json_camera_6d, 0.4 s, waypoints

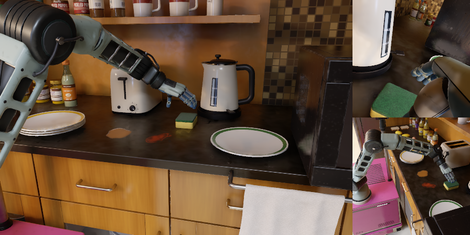R 19 -49 1053, 24 76 60, 95 -6 -30, 81, tips 13 -10 103, 18 89 104, 3 90 105, -11 90 102, -24 88 86. Camera 353, -1 -95 -30
{"arm": {"position": [0.019, -0.049, 1.053], "rotation": [0.192, -0.648, 0.737, 0.951, -0.061, -0.302], "gripper": 0.081, "thumb": [0.013, -0.010, 0.103], "index": [0.018, 0.089, 0.104], "middle": [0.003, 0.090, 0.105], "ring": [-0.011, 0.090, 0.102], "little": [-0.024, 0.088, 0.086]}}

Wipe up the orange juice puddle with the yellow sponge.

{"arm": {"position": [0.039, -0.014, 1.067], "rotation": [0.190, -0.652, 0.734, 0.951, -0.065, -0.304], "gripper": 0.081, "thumb": [0.013, -0.010, 0.103], "index": [0.018, 0.089, 0.104], "middle": [0.003, 0.090, 0.105], "ring": [-0.011, 0.090, 0.102], "little": [-0.024, 0.088, 0.086]}}
